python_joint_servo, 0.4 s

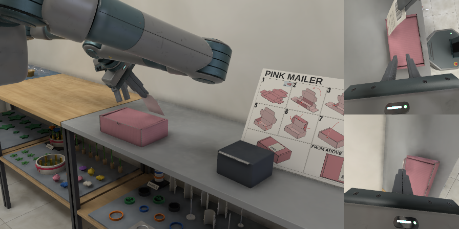R joints 67 24 -93 135 -157 107 10, 539 -56 171, 70 2 -72, -72 -1 -70, 0. L joints 68 39 -82 108 81 -68 -22, 562 81 122, 1 -40 -91, -100 -3 0, 28. Torso joints 760. Base. Camera -244 -877 492, 71 62 -33, 66 -75 1
right.servo_j([1.178, 0.425, -1.631, 2.356, -2.747, 1.867, 0.173])
right.gripper.move(0.000)
left.servo_j([1.194, 0.684, -1.423, 1.893, 1.415, -1.183, -0.386])
left.gripper.move(0.028)
torso.move(0.760)
base.move(0.000, 0.000, 0.000)

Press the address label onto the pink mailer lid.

right.servo_j([1.265, 0.267, -1.861, 2.300, -2.751, 1.859, 0.403])
left.servo_j([1.192, 0.683, -1.424, 1.892, 1.413, -1.181, -0.386])
torso.move(0.761)
